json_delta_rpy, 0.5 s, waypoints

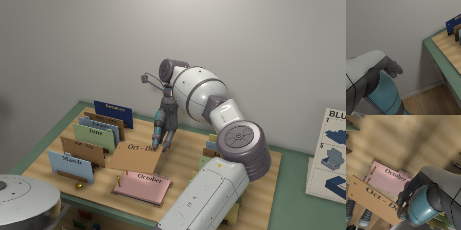R 683 -173 174, -95 11 -29, 26 -20 -94, 0, tips 21 47 153, 34 67 154, 9 65 154. L 632 493 242, 0 0 -100, -100 0 0, 119, tips 21 13 152, 30 -130 154, 6 -130 154. Base. Camera -190 -407 985, 78 16 -61, 21 -98 1

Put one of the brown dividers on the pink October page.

{"right": {"position": {"x": 1.8, "y": -18.0, "z": -50.0}, "rotation": {"roll": 0.6, "pitch": 14.7, "yaw": -1.7}, "thumb": {"thumb_x": 0.9, "thumb_y": 12.3, "thumb_z": -4.2}, "index": {"index_x": -1.1, "index_y": -5.0, "index_z": -1.9}, "middle": {"middle_x": -0.6, "middle_y": -6.1, "middle_z": -2.8}}, "left": {"position": {"x": -0.4, "y": 0.3, "z": 0.2}}, "base": {"forward": -0.1, "left": 0.5, "turn_left": 0.0}}
